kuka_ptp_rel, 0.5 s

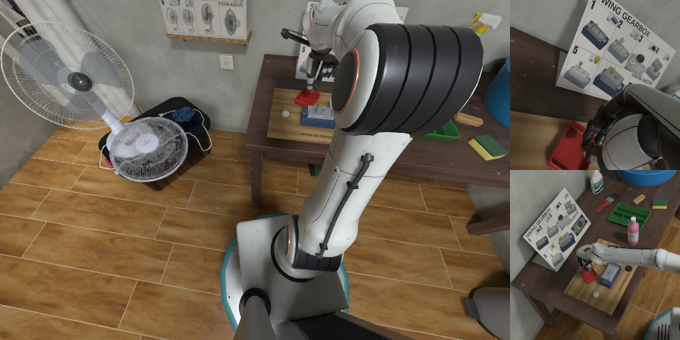R joints 13 10 99 -41 49 34, 656 -195 827, -1 0 -100, 71 -70 -1, 2, tips 22 55 176, 34 78 178, 9 79 177, -14 61 80, -31 60 72. Torso joints 257. Camera 8 145 1307, 50 -8 -86, -15 -99 0

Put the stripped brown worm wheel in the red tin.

PTP_REL {A1 -0.53, A2 1.50, A3 0.09, A4 -2.44, A5 -0.08, A6 5.24}
GRIP(0.0)
SET_thumb({thumb_x -0.8, thumb_y -3.3, thumb_z 1.5})
SET_index({index_x -0.4, index_y 2.0, index_z 1.1})
SET_middle({middle_x 0.7, middle_y 2.5, middle_z 1.5})
